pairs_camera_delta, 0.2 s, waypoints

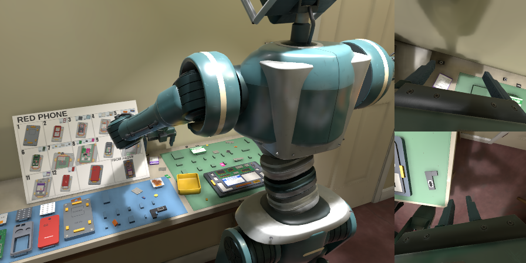R 420 75 1166, 0 90 44, 70 -31 64, 27. L -169 62 1292, -17 66 73, 90 -19 39, 110. Base. Camera 656, 0 -90 -44

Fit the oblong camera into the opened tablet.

R: position x=+0 y=+0 z=+0 | L: position x=+0 y=+1 z=+1 rotation rx=+0.1 ry=+0.0 rz=+0.0 | base forward=+0 left=+0 turn_left=+0.0
